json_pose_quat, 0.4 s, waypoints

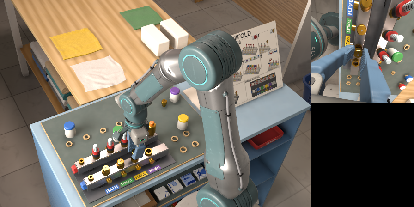R 406 76 101, 5 -1 -100, 99 -10 5, 21. Base. Camera -330 502 1172, 59 -40 -70, -52 -85 5
{"arm": {"position": [0.406, 0.076, 0.101], "rotation": [0.018, 0.742, 0.670, 0.015], "gripper": 0.021}, "base": [0.000, 0.000, 0.000]}

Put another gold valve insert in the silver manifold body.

{"arm": {"position": [0.406, 0.076, 0.092], "gripper": 0.014}, "base": [0.001, 0.001, 0.000]}
